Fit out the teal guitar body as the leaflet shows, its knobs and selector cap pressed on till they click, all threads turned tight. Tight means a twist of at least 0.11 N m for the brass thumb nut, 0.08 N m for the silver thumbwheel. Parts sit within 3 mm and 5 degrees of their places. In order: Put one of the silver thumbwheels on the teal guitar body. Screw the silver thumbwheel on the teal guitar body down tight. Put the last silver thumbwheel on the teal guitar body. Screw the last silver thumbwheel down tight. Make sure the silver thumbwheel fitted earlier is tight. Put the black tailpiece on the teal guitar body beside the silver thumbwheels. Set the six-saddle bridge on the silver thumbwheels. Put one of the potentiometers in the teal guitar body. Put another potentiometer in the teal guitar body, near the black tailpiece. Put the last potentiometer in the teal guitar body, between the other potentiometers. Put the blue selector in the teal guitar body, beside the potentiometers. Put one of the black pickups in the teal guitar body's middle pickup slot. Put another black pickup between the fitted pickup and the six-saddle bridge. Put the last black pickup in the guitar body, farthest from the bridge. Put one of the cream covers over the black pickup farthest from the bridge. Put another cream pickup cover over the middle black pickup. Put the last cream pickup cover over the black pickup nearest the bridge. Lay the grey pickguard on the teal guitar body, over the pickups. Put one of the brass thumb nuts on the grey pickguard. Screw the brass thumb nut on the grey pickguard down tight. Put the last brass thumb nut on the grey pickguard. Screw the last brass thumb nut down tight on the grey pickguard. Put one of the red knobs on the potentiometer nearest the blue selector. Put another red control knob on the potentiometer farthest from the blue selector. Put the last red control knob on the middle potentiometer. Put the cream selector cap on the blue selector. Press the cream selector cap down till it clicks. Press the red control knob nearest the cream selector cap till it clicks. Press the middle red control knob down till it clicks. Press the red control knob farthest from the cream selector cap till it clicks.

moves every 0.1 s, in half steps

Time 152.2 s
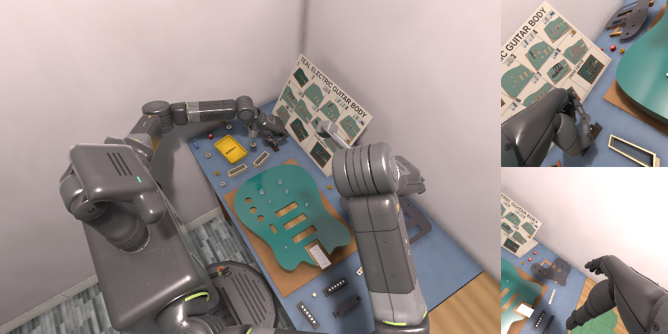C556 R553637320500600500586500551096t515488623i521606624m504606625r487607622l472604602e544636246 L505746437501600501400501491007t517469606i518438608m506456565r491459557l479460552e404688427

L486478370498490501500m500499498r499499499l500499499
L485484368498490501500
L484488371499490498500
L484490371499490498500r500499499l500499499
L484492371500490500500
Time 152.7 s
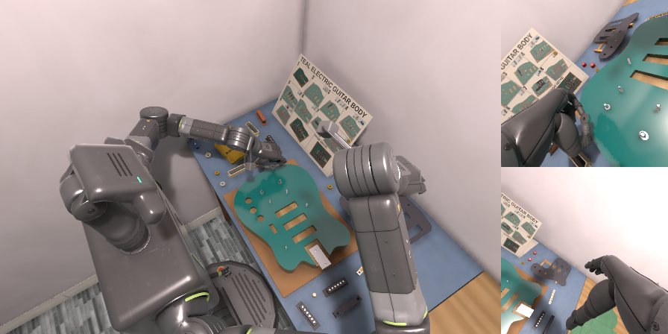C556 R553637320500600500586500551096t515488623i521606624m504606625r487607622l472604602e544636246 L501744407502600501402502483007t517469606i518438608m506455563r490459557l479459551e400692425

L485496375498490501500
L485500387498490501500
L487502406500492500500e532542475
L490506423500494500500e530536476
L494510447e521528481
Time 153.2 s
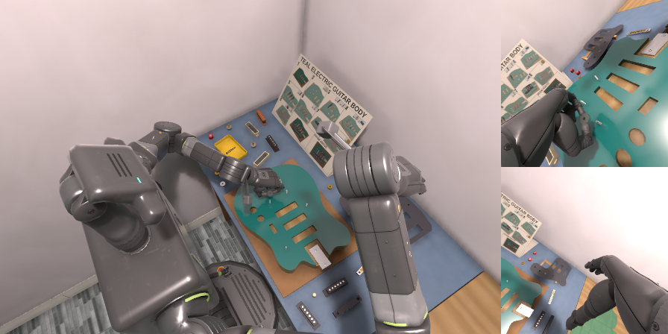C556 R553637320500600500586500551096t515488623i521606624m504606625r487607622l472604602e544636246 L498744379502600501403502475007t517469606i518438608m506455563r490458556l478458551e408704418

L495512470500498500500
L496508487
hold
hold
hold
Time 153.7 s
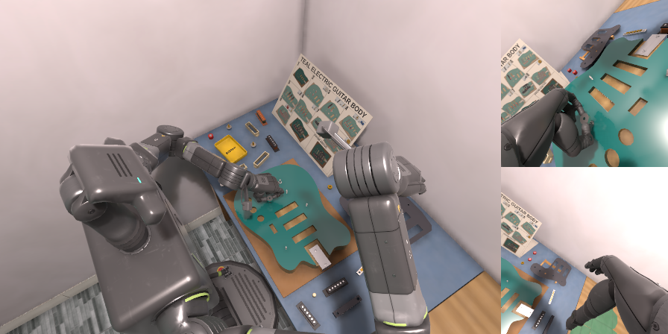C556 R553637320500600500586500551096t515488623i521606624m504606625r487607622l472604602e544636246 L497746375502600501404502474007t517469606i518438608m506455563r490458556l478458551e410707416

hold
hold
L498500501
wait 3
L499504503
L499508504503500501500
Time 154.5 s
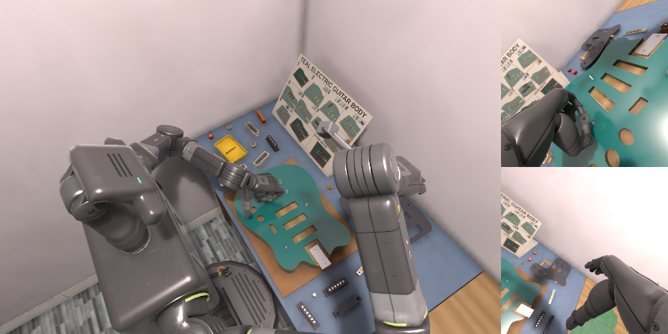C556 R553637320500600500586500551096t515488623i521606624m504606625r487607622l472604602e544636246 L497747375502600501404502474007t517469606i518438608m506455563r490458556l478458551e409707416

L499508503
L497506499
L497506499
L498504501
L500504500
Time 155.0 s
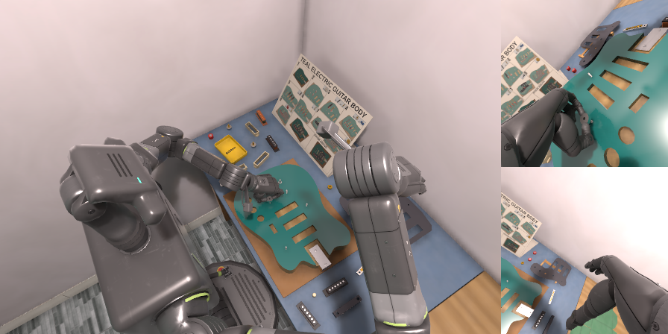C556 R553637320500600500586500551096t515488623i521606624m504606625r487607622l472604602e544636246 L497749376501600502403502474007t517469606i518438608m506455563r490458556l478458551e409707416

hold
L499500498
L497500499
hold
hold
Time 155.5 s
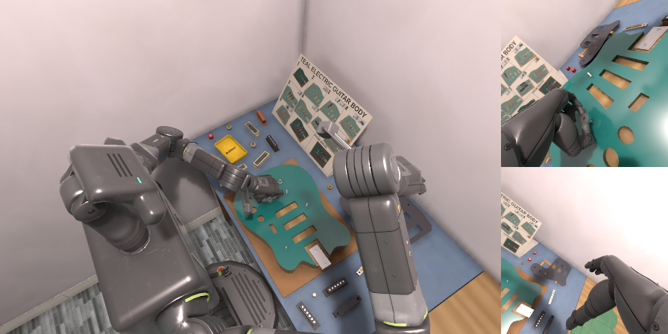C556 R553637320500600500586500551096t515488623i521606624m504606625r487607622l472604602e544636246 L497750376501600502403502474007t517469606i518438608m506455563r490458556l478458551e409708416

L498504501t501493497i502509496r500499500
L500510500i502510495
L499514498
L497514499
L498510501
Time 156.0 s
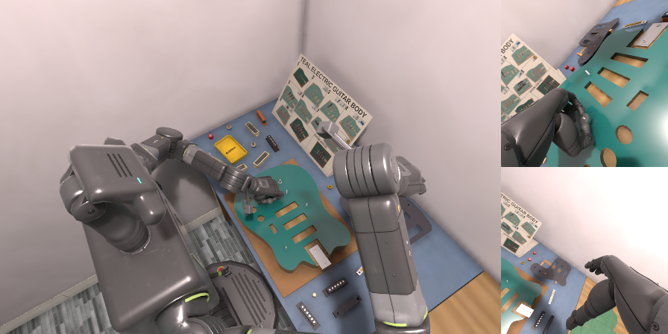C556 R553637320500600500586500551096t515488623i521606624m504606625r487607622l472604602e544636246 L497752375501600502403502474007t518469606i518438608m506455563r490457556l478458551e408708415

L498506501
L500504500
L500502500500502500500
L500500500500512500500
L500500500500526500500
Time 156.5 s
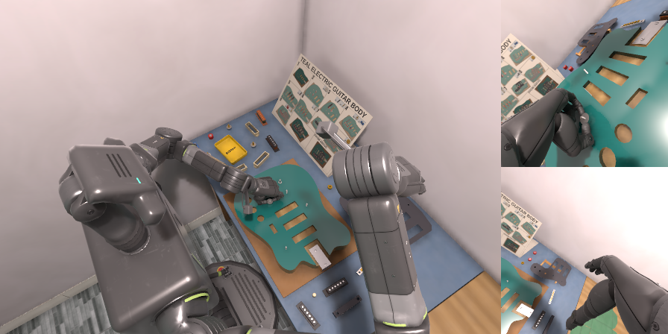C556 R553637320500600500586500551096t515488623i521606624m504606625r487607622l472604602e544636246 L497754376501600502403502477007t518469606i518438608m506455563r490457556l478458551e407708415

L500502500500546500500
L500502500500566500500
L499502498500582500500
L501502497500588500500e522428541
L501502496500586500500e540420540
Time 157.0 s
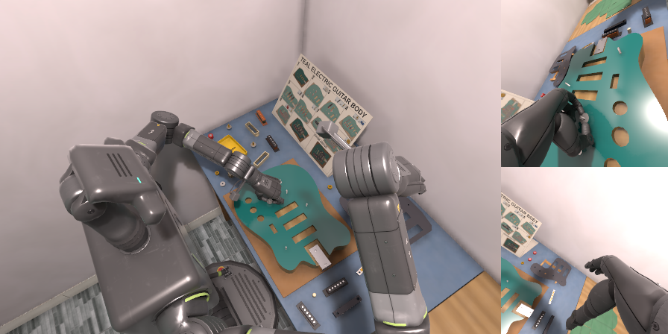C556 R553637320500600500586500551096t515488623i521606624m504606625r487607622l472604602e544636246 L498754375502600501407501538007t517469606i518438608m506455563r490457556l478458551e408694424

L499502498500578500500e554420531
L499502498500574500500e557436520
L500502500500574500500
L499502498500580500500
L499502498500584500500
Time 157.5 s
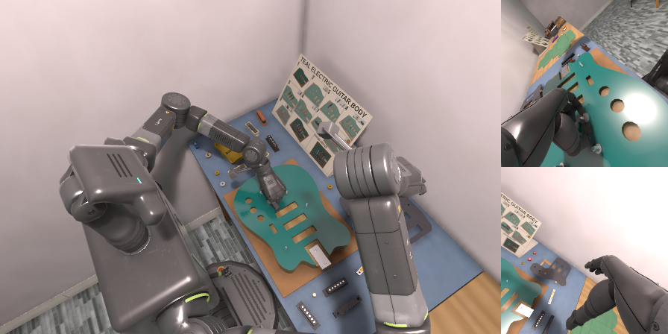C556 R553637320500600500586500551096t515488623i521606624m504606625r487607622l472604602e544636246 L498754375503600500448501585007t518469606i518438608m506455563r490457556l478458551e422682428

L499502498498592501500
L497502497499602503500
L497500497501606502500e592504465
L497500497500606500500
L495500497500606500500e589492457
